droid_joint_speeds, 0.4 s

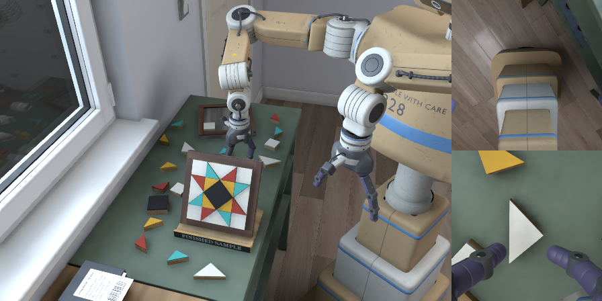R joints 93 73 -114 119 -70 -10 -41, 273 -429 885, 0 0 -100, -100 9 0, 36, tips 0 -27 146, 0 26 147. L joints 122 -13 -106 81 -71 33 -84, 346 -11 1073, 0 0 -100, 0 -100 0, 126, tips 0 75 146, 0 -74 147. Torso joints 556. Base. Camera 985 342 1730, -52 -61 -60, -75 66 -3

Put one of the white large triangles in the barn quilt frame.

[-0.14, -0.05, -0.04, -0.11, 0.16, -0.07, -0.08, 0.71, 0.000, 0.000, 0.000, 0.000, 0.000, 0.000, 0.00, 0.00, 0.00, 0.00, 0.00, 0.00, 0.00, 0.00, 0.000, 0.000, 0.000, 0.000, 0.000, 0.000, 0.000, 0.000, 0.000, 0.000]
